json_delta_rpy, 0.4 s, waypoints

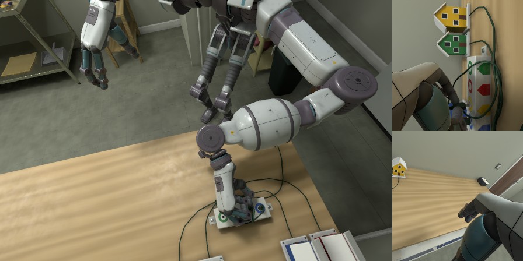R 661 26 1172, 0 0 -100, 100 0 0, 119, tips 21 -14 152, 30 130 154, 6 130 155. L 760 551 925, -15 81 -57, -96 -26 -12, 1, tips 26 -42 134, 27 -69 137, 9 -57 76. Base. Camera 878 494 1540, -37 -34 -87, -55 83 -9

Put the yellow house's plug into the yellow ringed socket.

{"right": {"position": {"x": -0.1, "y": -0.1, "z": 0.0}, "thumb": {"thumb_x": 0.0, "thumb_y": 0.1, "thumb_z": 0.0}}, "left": {"position": {"x": 4.1, "y": -1.0, "z": -5.8}, "rotation": {"roll": 0.0, "pitch": -0.1, "yaw": -0.2}, "grip": 0.00, "thumb": {"thumb_x": 0.3, "thumb_y": -15.0, "thumb_z": -7.1}, "index": {"index_x": 3.8, "index_y": 16.1, "index_z": -9.0}, "middle": {"middle_x": 0.0, "middle_y": 0.0, "middle_z": 0.7}}, "base": {"forward": -0.7, "left": 0.3, "turn_left": 0.0}}
